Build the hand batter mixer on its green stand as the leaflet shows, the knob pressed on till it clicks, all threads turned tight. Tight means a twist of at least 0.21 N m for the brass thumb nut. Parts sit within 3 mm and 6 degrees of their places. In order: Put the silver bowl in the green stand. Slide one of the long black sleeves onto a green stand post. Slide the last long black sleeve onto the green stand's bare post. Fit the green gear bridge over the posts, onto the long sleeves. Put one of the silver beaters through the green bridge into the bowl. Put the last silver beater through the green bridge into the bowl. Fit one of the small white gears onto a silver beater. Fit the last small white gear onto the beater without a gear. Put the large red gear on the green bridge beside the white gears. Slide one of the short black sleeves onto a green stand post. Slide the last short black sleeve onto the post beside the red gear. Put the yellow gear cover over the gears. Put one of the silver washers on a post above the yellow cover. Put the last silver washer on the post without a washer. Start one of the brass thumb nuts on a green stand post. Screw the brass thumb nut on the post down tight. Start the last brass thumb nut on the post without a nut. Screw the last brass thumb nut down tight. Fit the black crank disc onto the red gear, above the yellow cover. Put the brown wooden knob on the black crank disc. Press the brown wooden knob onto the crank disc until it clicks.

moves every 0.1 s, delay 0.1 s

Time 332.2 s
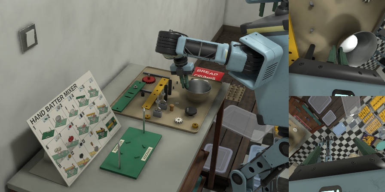C532 R667683755500600501577500564110e741623731 L554754676522597490589476461005e524664615

hold
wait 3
L499488499
L499475496500497500500
L497468485500488500500
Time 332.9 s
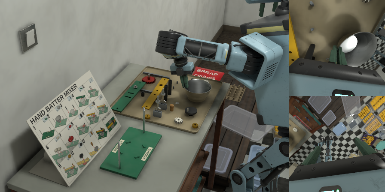C532 R667683755500600501577500564110e741623731 L553752676521597490589477461005e524663614

L495470471500479500500
L493475462500473499500
L492481458500470499500e500505434
L491484458500468499500
